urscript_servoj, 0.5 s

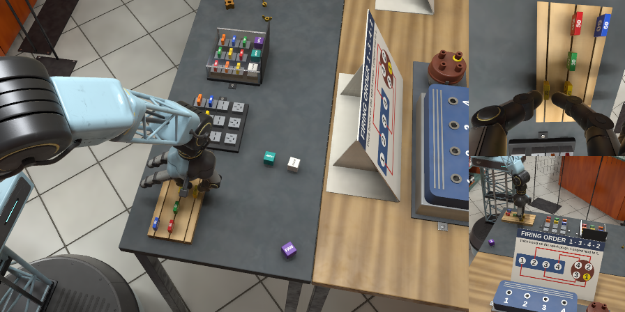R joints -14 46 33 114 -37 35 -111, 500 377 71, -7 0 -100, -100 -4 7, 13, tips 0 -19 175, 30 124 157, 0 17 178, -30 125 157. Torso joints 552. Camera 795 -154 1177, -17 49 -85, 97 24 -5
servoj([-0.2359, 0.7985, 0.5679, 1.9872, -0.6495, 0.6069, -1.9411])
rq_move(234)
set_thumb([0.000, -0.019, 0.175])
set_index([0.030, 0.124, 0.157])
set_middle([0.000, 0.017, 0.178])
set_ring([-0.030, 0.125, 0.157])
set_torso([0.552])

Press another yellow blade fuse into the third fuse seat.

servoj([-0.2533, 0.8242, 0.5478, 1.9827, -0.6706, 0.5856, -1.9319])
rq_move(233)
set_thumb([0.000, -0.019, 0.176])
